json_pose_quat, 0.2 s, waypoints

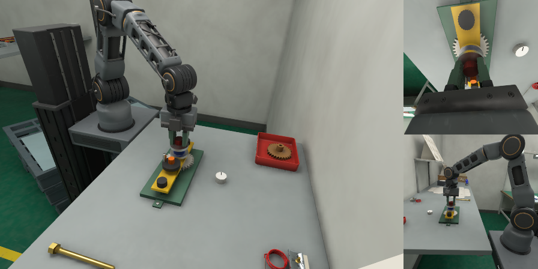R 429 -212 106, 0 0 -100, 100 8 0, 27. Base. Camera 621 -750 482, -19 83 -53, 97 25 5
{"arm": {"position": [0.429, -0.212, 0.106], "rotation": [0.003, -0.679, -0.734, 0.000], "gripper": 0.027}, "base": [0.000, 0.000, 0.000]}

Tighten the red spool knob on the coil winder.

{"arm": {"position": [0.430, -0.212, 0.106], "rotation": [0.001, -0.929, -0.369, 0.004], "gripper": 0.000}}
